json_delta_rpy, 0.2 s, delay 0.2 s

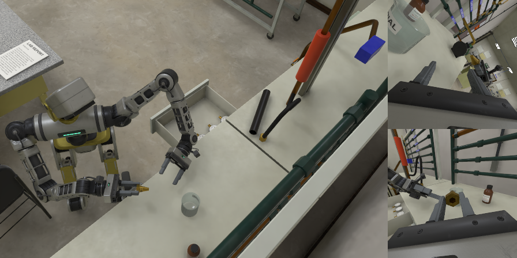R 441 236 360, 24 97 0, 95 -23 21, 32. L 394 380 311, 77 -63 -12, -40 -61 69, 76. Camera 1014 230 1617, -53 20 -82, 25 97 8

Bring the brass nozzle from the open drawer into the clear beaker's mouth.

{"right": {"position": {"x": -0.2, "y": 0.3, "z": 0.0}, "grip": 0.25}, "left": {"position": {"x": 5.3, "y": 13.7, "z": -8.6}, "rotation": {"roll": 6.6, "pitch": -2.4, "yaw": 3.4}, "grip": 0.76}}
